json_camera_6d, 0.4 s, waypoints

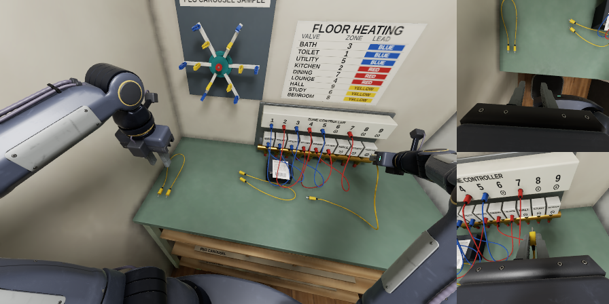R 565 25 665, 14 -3 99, 98 13 -13, 12. L -189 25 479, 3 62 79, 98 12 -13, 32. Base. Camera 709, 0 -73 -69
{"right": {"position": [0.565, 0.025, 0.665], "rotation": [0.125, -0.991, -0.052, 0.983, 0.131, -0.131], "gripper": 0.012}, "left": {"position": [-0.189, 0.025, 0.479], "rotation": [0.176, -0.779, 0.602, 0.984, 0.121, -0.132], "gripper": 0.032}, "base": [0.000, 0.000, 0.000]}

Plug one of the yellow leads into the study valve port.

{"right": {"position": [0.579, 0.035, 0.795], "rotation": [0.131, -0.991, 0.011, 0.983, 0.129, -0.135], "gripper": 0.000}, "left": {"position": [-0.189, 0.025, 0.479], "rotation": [0.176, -0.778, 0.603, 0.984, 0.121, -0.132], "gripper": 0.032}, "base": [0.000, 0.000, 0.000]}
